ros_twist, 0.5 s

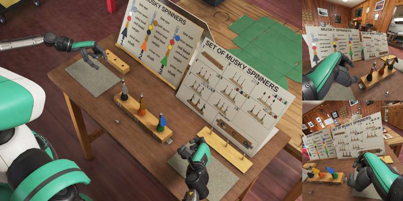R 488 -258 155, 12 81 -58, 99 -14 1, 9, tips 18 30 106, 18 64 107, 7 44 74, -10 40 66, -22 39 59. L 509 244 168, 9 -74 -67, -96 12 -25, 17, tips 15 -24 124, 15 -70 125, 6 -43 74, -10 -40 66, -21 -39 60. Base. Camera -10 -590 1181, 42 43 -80, 72 -69 1

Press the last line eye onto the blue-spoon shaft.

right_twist: {linear: {x: 0.000, y: 0.000, z: 0.000}, angular: {x: 0.00, y: 0.00, z: 0.00}}
right_gripper: {position: 0.009}
right_thumb: {thumb_x: 0.000, thumb_y: 0.000, thumb_z: 0.000}
right_index: {index_x: 0.000, index_y: 0.000, index_z: 0.000}
right_middle: {middle_x: 0.000, middle_y: 0.000, middle_z: 0.000}
right_ring: {ring_x: 0.000, ring_y: 0.000, ring_z: 0.000}
right_little: {little_x: 0.000, little_y: 0.000, little_z: 0.000}
left_twist: {linear: {x: 0.053, y: 0.017, z: 0.017}, angular: {x: -0.39, y: 0.40, z: 0.34}}
left_gripper: {position: 0.017}
left_thumb: {thumb_x: 0.000, thumb_y: 0.000, thumb_z: 0.000}
left_index: {index_x: 0.000, index_y: 0.000, index_z: 0.000}
left_middle: {middle_x: 0.000, middle_y: 0.000, middle_z: 0.000}
left_ring: {ring_x: 0.000, ring_y: 0.000, ring_z: 0.000}
left_little: {little_x: 0.000, little_y: 0.000, little_z: 0.000}
cmd_vel: {linear: {x: 0.000, y: 0.000}, angular: {z: 0.000}}
